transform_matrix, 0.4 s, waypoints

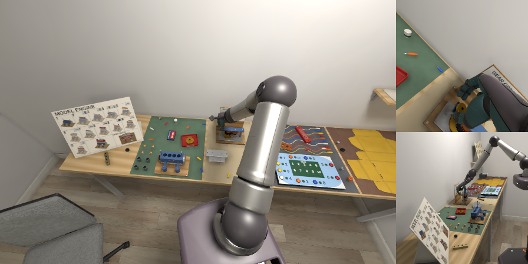R 625 -179 114, 0 0 -100, 99 -13 0, 30, tips 12 21 125, 23 66 125, 7 66 125, -10 40 66, -21 39 59. Base. Camera 15 132 879, 61 -16 -78, -25 -97 0
matrix: 0.130 0.992 -0.005 0.625 0.992 -0.130 0.001 -0.179 0.001 -0.005 -1.000 0.114; gripper: 0.030; thumb: 0.012 0.021 0.125; index: 0.023 0.066 0.125; middle: 0.007 0.066 0.125; ring: -0.010 0.040 0.066; little: -0.021 0.039 0.059
base: 0.000 0.000 0.000

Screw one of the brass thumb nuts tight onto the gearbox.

matrix: -0.441 0.898 0.002 0.614 0.898 0.441 0.003 -0.188 0.002 0.003 -1.000 0.114; gripper: 0.028; thumb: 0.016 0.026 0.125; index: 0.024 0.069 0.125; middle: 0.007 0.070 0.125
base: 0.000 0.000 0.001
